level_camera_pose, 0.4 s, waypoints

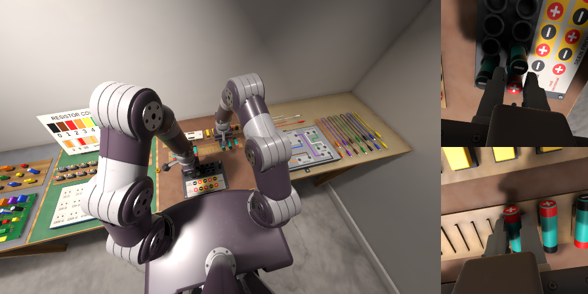R 12 719 466, 0 100 -1, 97 0 23, 17. L -138 673 271, 0 100 -1, 23 -1 -97, 25. Base. Camera 740, 0 85 52, 100 0 0
R503680366500600499597500523017 L466668318500600499523499403025 B500500500

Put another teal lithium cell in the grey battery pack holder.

R497662359475597493597524494014 L459647326525597505524499403025
